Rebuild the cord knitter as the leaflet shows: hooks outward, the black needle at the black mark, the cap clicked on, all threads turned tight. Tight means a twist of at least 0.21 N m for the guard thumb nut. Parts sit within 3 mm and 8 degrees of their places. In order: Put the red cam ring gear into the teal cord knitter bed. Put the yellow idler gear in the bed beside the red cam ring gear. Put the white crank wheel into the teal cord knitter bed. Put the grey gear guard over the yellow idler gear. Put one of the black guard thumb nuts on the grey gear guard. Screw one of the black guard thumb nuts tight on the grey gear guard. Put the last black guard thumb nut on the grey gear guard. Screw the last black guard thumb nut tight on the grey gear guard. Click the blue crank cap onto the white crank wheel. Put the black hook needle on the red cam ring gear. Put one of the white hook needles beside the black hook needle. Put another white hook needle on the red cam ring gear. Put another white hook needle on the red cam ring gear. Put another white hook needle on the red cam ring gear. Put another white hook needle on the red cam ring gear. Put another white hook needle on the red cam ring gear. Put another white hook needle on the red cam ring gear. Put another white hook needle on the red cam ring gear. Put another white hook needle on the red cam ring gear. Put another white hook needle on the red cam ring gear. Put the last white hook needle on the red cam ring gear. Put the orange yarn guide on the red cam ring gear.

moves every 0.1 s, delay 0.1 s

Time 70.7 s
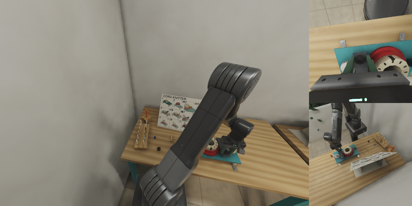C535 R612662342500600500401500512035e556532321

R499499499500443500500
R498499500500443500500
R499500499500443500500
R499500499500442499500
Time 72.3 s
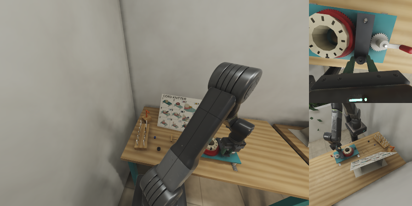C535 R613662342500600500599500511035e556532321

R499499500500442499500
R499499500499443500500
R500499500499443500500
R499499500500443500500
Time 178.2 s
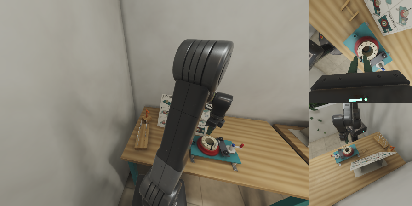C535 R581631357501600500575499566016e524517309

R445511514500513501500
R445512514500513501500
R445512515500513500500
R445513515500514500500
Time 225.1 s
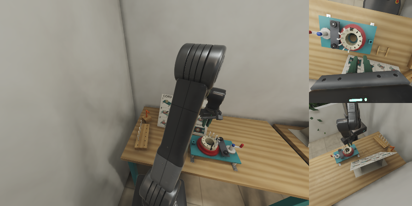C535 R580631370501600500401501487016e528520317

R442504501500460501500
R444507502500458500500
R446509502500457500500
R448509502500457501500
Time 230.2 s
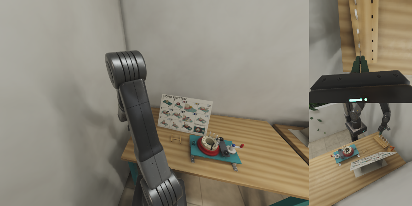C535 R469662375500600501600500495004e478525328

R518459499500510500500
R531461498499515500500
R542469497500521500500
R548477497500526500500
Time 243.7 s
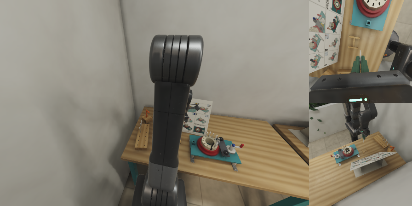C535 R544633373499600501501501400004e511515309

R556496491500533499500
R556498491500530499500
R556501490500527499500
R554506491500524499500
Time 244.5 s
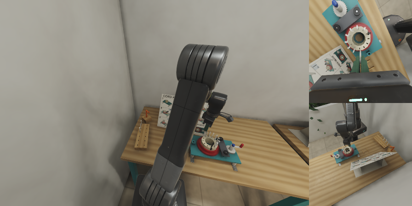C535 R584637366500600500435500424004e529520318

hold
R499500499
hold
hold
hold
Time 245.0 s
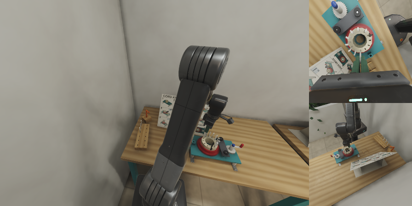C535 R585639366500600501435500424004e531521319

R498500500
R497500500
hold
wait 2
R499500499500501500500
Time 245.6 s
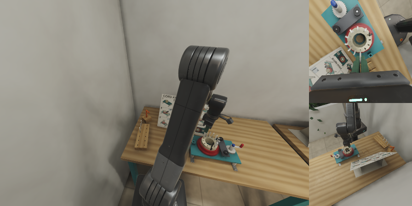C535 R585639366500600500435500424004e531521319

R499501499
R499504499
R500506499
R500509500
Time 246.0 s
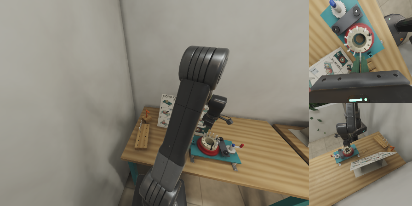C535 R585641366500600500434500425004e531521320

R499512500
R498514499
R499513499
R499513499
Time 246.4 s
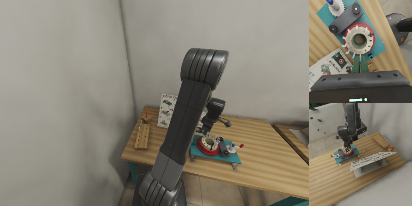C535 R585646366500600500434500425004e533523322

R499513499
R499509499
R499504499
hold
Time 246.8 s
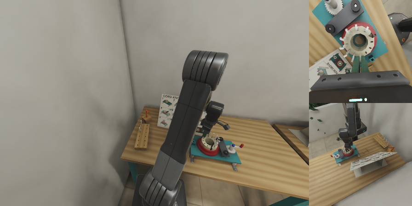C535 R585651366500600500434500425004e535525325

hold
hold
R499500500500500500510
R499500500500500500506
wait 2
R499499499
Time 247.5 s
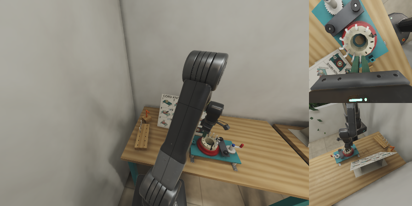C535 R585651366500600500434500425010e535525326

hold
R499492499
R499481499
R497469500500499500507
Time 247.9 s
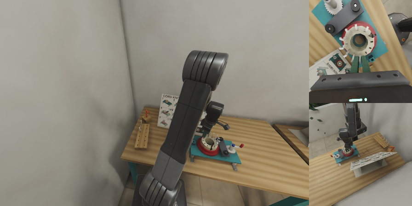C535 R585650366500600500434500425009e535525325

R491461501500496500500
R479463504500490500500
R464472508500485500500
R452484512500480500500
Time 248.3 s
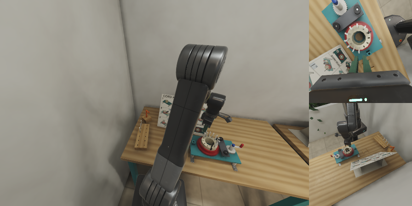C535 R581636367500600501439500420017e527520317

R447494513500475500500
R446503513500472500500
R446508513500470500500
R446510513500468501500
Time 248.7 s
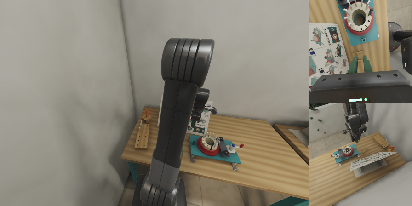C535 R560632372501600500470501405016e517516313

R447512513500467501500
R447513513500466501500
R447513513500465500500
R447512513500464500500
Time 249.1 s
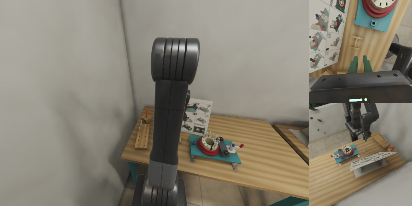C535 R537637378500600500518500402016e510516315

R447512513500464501500
R447513513500465501500
R447513513500466501500
R447513513500467501500
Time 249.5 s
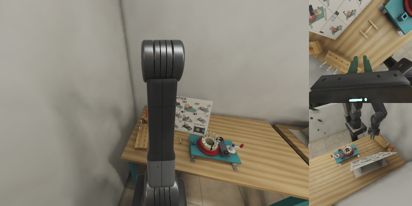C535 R515642384501600500564499424016e503518319

R447513513501468501500
R447514513501470501500
R448514513500472501500
R450516513500475501500
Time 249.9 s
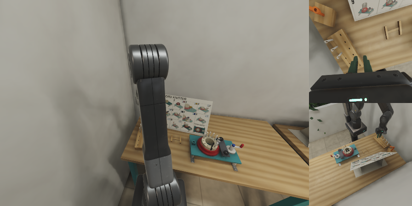C535 R493648389501600500592500461016e493521326

R452518512500479501500
R461518510500485500500
R474516507500491500500
R487512503501495501500
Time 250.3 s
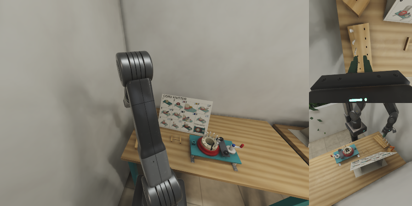C535 R473655394501600500600499491016e483527334

hold
hold
hold
hold
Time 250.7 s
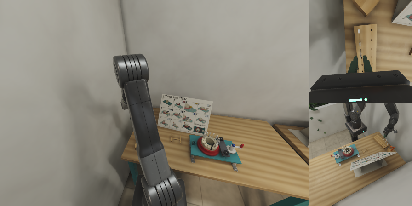C535 R469658395500600500600500495016e480529336

hold
R502499499
hold
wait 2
R501509498
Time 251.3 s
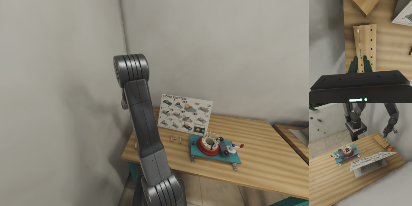C535 R470658395500600500600500495016e480529336

R501517498499500500500
R501519499
R501515499
R501511498
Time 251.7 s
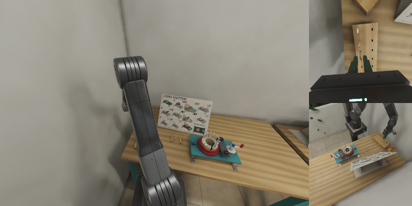C535 R470664395500600499600500495016e479531340

R501508499
R501505499
R500503499
R500501499
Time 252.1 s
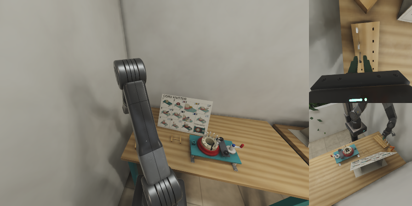C535 R470668395500600499600500495016e478533342

hold
R501500500500500500484
hold
R501499499
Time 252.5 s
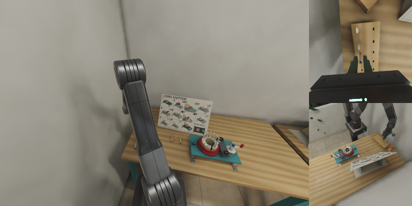C535 R470669395500600499600500495016e477534343

hold
hold
hold
R501487499
R501475499501501500500
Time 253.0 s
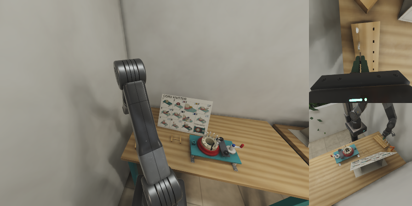C535 R470669395500600499600500495004e477534342

R505465497501502500500
R512464495500504500500
R527467491499508500500
R540472487500512500500
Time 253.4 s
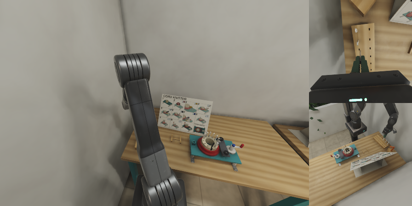C535 R472656394500600500600500492004e482527334

R549478485500516500500
R551482484500519500500
R552486483499522500500
R552488483499524499500
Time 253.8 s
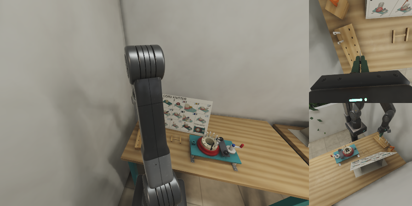C535 R491646388499600500595501470004e494520324

R552490484500525499500
R552491484500526499500
R553491483500527499500
R553491483500527499500
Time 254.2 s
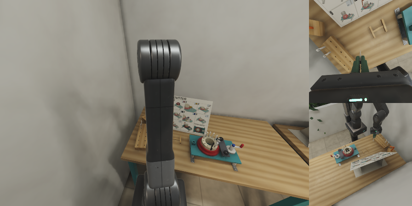C535 R513641382499600500578501438004e503517317

R552491484500527499500
R552490484499528500500
R552490484499528500500
R553491484500527499500
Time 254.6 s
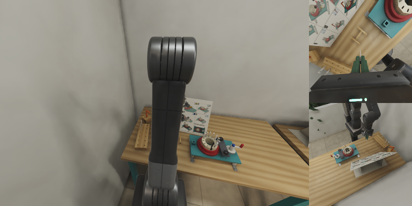C535 R535638375499600500548500412004e510516312

R553491484500525499500
R553492484500524499500
R553494484499522499500
R552497484499520499500
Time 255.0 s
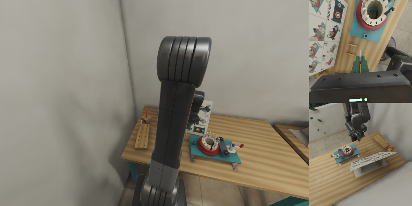C535 R557634368498600501512501401004e516516310

R550503486500518499500
R545508487500515499500
R531514491500509499500
R516516495500505499500
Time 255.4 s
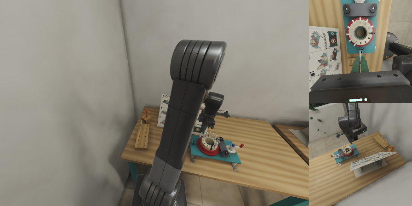C535 R578635362499600500485500401004e525518313

R506511498
hold
hold
hold
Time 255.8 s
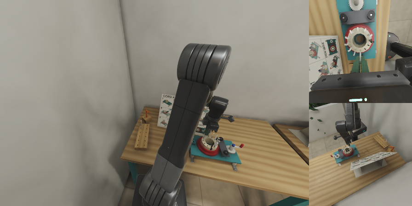C535 R583639361499600500481500402004e529520316

hold
hold
R497499500
hold
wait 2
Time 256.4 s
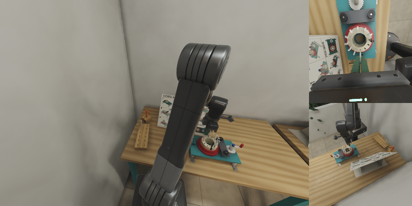C535 R582639361499600500481500402004e529519316

R500501500499500501500
R500503500
R500505500500500501500
R499506499
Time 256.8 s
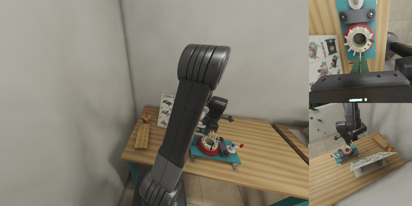C535 R582640361498600499481499402004e530520317

R499509499
R499512499
R499514499
R499514499
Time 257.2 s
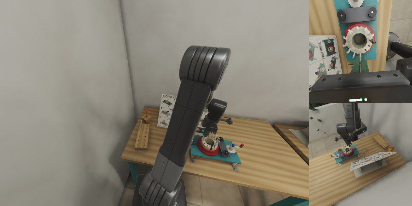C535 R582645361498600500481499402004e531521319

R499513499
R499512500
R499508500
R499505499
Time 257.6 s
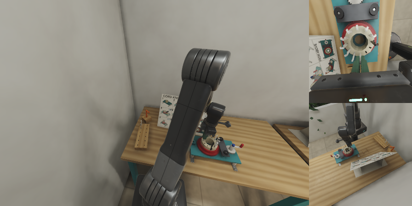C535 R582650361498600500481499402004e534523322

hold
R499500499
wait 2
R499499500500500500510
R499499500500500500506
R499500499
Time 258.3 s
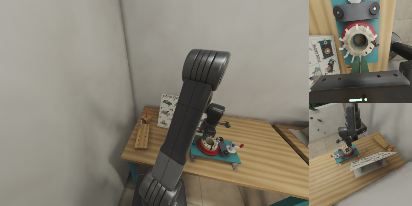C535 R582651361498600500481499402004e535524323

hold
hold
hold
R499492500
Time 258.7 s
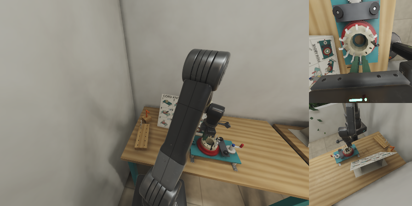C535 R582651361498600500481499402010e535524323

R499481500
R496469500500499500507
R491460502500496500500
R479462507500492499500
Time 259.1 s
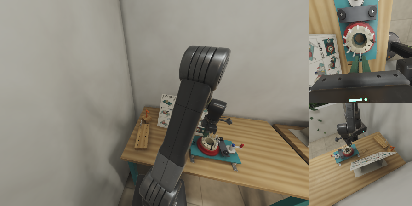C535 R581642361498600500482499402010e531521319

R464472513500488499500
R453484518500485500500
R449495520500482501500
R448503520500479500500
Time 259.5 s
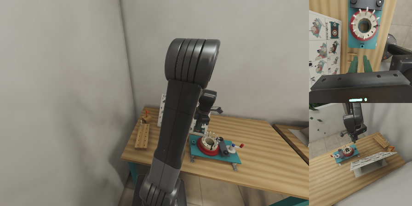C535 R566632367499600499501499400017e521517312

R448508520500477500500
R448511520500476501500
R448512520501475501500
R448513520501474501500
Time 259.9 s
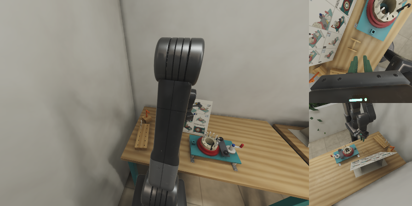C535 R547634375499600499530499405017e513516314

R448513519501473500500
R448513520500472500500
R448512520500472501500
R449512520501473501500
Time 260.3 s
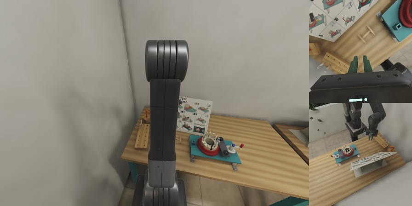C535 R523640384500600499568499427017e507518319

R449513520501474501500
R448513520501475501500
R448513520501476501500
R449513520500477501500
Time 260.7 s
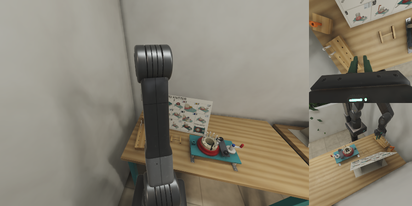C535 R501646393500600500590499457017e498521327

R450514520500479501500
R451516519501482501500
R453518518501484500500
R462518514500488500500
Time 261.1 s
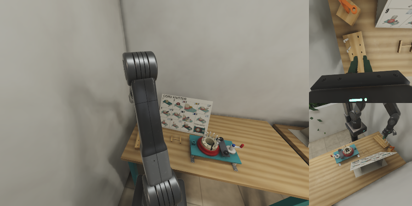C535 R480652401500600500599500485017e488527335

R475517509500493501500
R488511504501497501500
R496505501
hold
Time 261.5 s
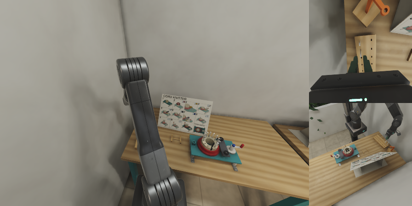C535 R470658405500600500600500495017e480532341

hold
R501499499
hold
hold
R502498498
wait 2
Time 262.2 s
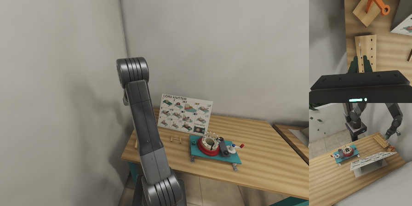C535 R470658405500600500600500495017e480532341

hold
R501509499500499500500
R502517499
R502519499
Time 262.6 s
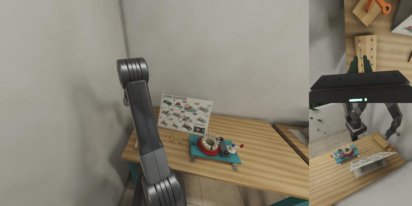C535 R470661405500600500600500496017e480533342

R501515499500500501500
R500511499
R500508499
R500505499
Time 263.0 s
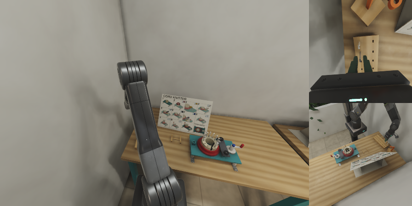C535 R471667405499600500600500495017e479536346

R501503499
R501501499
hold
hold
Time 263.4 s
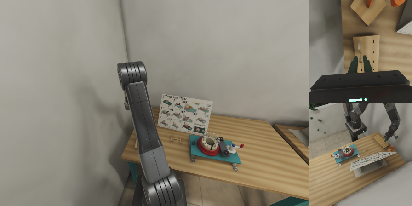C535 R471668405500600500600500496017e478537347

R501499499500500500484
hold
hold
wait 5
R500488499
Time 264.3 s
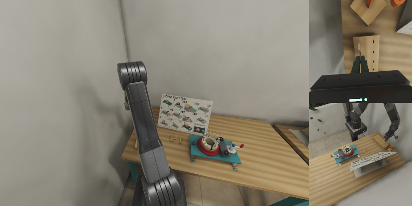C535 R471668405499600500600501496004e478537347

R501475499
R505466497500501500500
R511464493500502500500
R523467485500505500500
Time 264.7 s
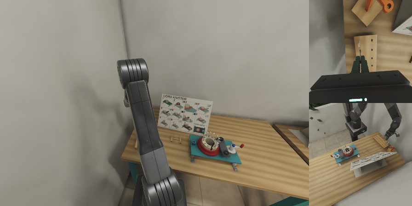C535 R471660404500600500600500495004e481533342

R534472476500508500500
R542478472500511500500
R544483471500512500500
R545487470499513499500
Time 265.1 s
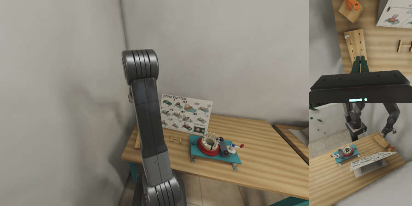C535 R484648396499600500599501484004e490524330

R545489469499515499500
R546490469500516499500
R546491470500516500500
R546491470500517500500
